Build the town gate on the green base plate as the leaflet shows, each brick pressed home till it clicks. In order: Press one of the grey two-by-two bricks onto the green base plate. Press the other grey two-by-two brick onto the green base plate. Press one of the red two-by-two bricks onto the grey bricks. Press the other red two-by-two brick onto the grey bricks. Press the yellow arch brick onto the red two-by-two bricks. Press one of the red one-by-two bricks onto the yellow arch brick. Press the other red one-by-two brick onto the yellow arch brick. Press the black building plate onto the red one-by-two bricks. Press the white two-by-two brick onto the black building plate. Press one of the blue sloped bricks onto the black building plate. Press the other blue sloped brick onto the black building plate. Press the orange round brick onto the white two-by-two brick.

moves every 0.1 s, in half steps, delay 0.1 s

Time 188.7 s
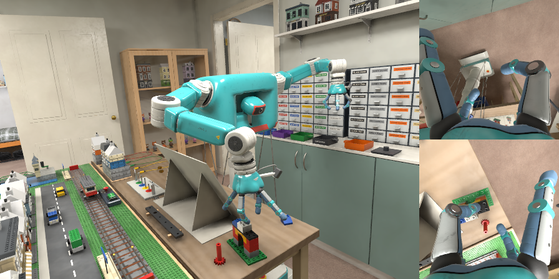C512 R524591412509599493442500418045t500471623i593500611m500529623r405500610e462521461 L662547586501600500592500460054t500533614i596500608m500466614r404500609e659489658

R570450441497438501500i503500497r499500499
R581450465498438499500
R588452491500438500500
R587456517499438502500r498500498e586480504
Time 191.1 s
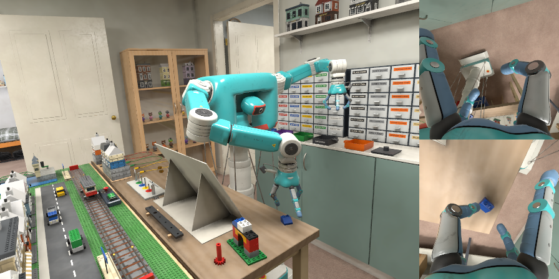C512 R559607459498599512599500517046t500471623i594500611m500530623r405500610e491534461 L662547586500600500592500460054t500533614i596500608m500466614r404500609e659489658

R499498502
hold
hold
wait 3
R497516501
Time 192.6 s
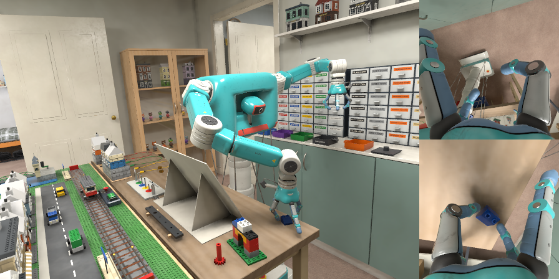C512 R558622459498599512599500517042t500472623i594500611m500528623r406500610e494540464 L662547586500600500592500460054t500533614i596500608m500466614r404500609e659489658

Rt500499501i503500497m500502501r498500498
Rt500502501m500498501
Rt500502501m500499501
Rt500504500m500496500
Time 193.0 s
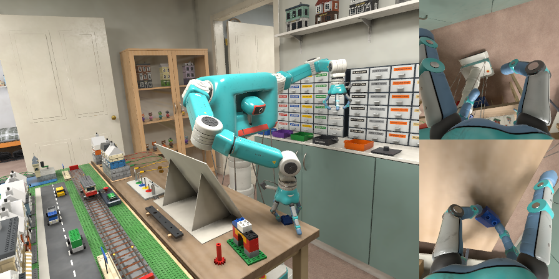C512 R558623459498599512599500517036t500475623i593500611m500524623r406500611e494541464 L662547586500600500592500460054t500533614i596500608m500466614r404500609e659489658

Rt500503499i503500497m500496499
Rt500510496i501500499m500485494r500500499
Rt500517491i499500501m500476487r502500502
R500496500t500518491i496500503m500475486r504500503
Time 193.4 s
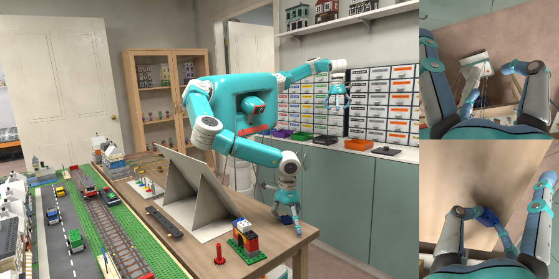C512 R558623459498599512599500517028t500479622i592500612m500520622r407500611e494541464 L662547586500600500592500460054t500533614i596500608m500466614r404500609e659489658

R500484500i496500503m500477487r505500504
R499470502t500519490i496500503m500474485
R499458502t500521488i495500503m500471481r505500503
R499452502t500522487m500470480r503500502
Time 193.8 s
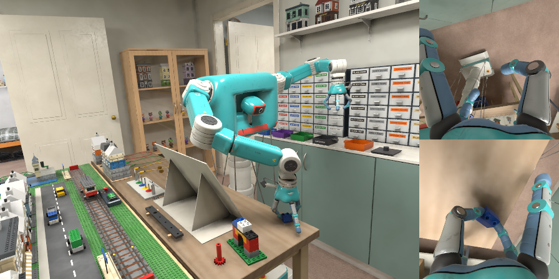C512 R558620459498599512599500517026t500480622i588500615m500519622r412500615e493539463 L662547586500600500592500460054t500533614i596500608m500466614r404500609e659489658

R500458500i496500502r502500501
R500472500i495500503r504500502
R499486502i495500503
R499494502i495500503r504500502
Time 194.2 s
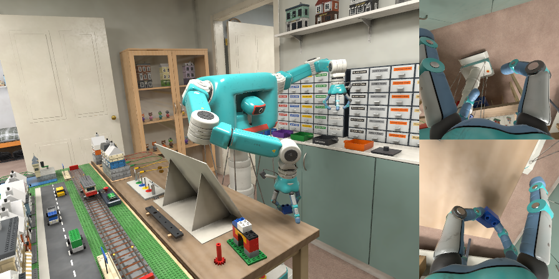C512 R558612459498599512599500517025t500481622i583500619m500519622r416500618e492536461 L662547586500600500592500460054t500533614i596500608m500466614r404500609e659489658

Ri497500501r504500502
hold
R498494499i499500500r504500502
R492478494i498500501
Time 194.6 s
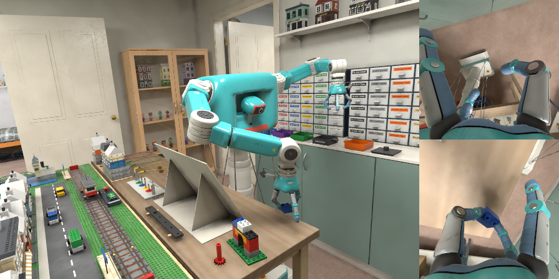C512 R558611459498599512599500517025t500481622i578500621m500519622r421500620e491535461 L662547586500600500592500460054t500533614i596500608m500466614r404500609e659489658

R481458485500498500500
R467442471500492500500
R455434456501488498500
R446442436501486498500
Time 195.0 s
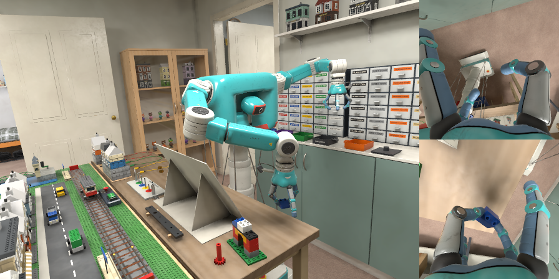C512 R554604455498599512598500519025t500481622i576500622m500519622r423500622e487531460 L662547586500600500592500460054t500533614i596500608m500466614r404500609e659489658

R442456421500486500500
R439476411500486500500e473474497
R437492410500486500500
R429492415500486500500
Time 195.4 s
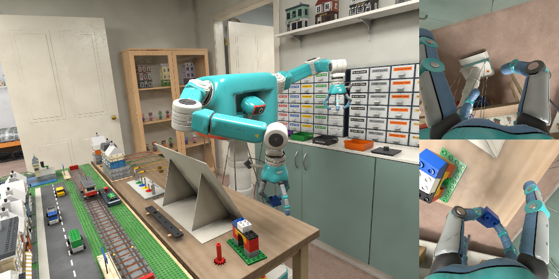C512 R542595438497599512596499529025t500481622i576500622m500519622r424500622e479524458 L662547586500600500592500460054t500533614i596500608m500466614r404500609e659489658

R421490424500486500500
R422492437498488499500
R433502453498490499500
R457516471
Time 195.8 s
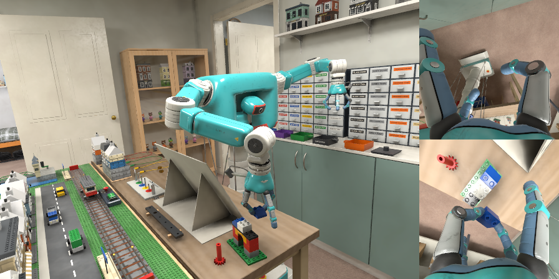C512 R526593422496599512592499539025t500481622i576500622m500519622r424500622e473522459 L662547586500600500592500460054t500533614i596500608m500466614r404500609e659489658

R480524487500496500500
R492518497
R496508499
hold
